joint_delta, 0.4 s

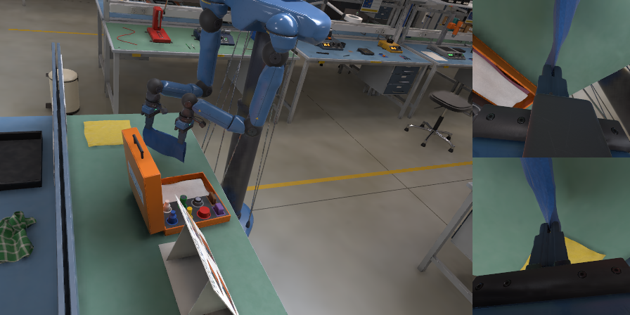R joints -1 -9 118 -2 -105 69, 389 -219 956, 7 -3 -100, 93 37 5, 3. L joints -47 -3 111 0 -105 -22, 318 -36 956, 5 -4 -100, -93 -36 -3, 2. Torso joints 812. Base. Camera 1316 1179 1978, -63 -54 -56, -73 66 18

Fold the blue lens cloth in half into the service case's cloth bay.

R428541477518514421499 L491454564468493654499 B500500500
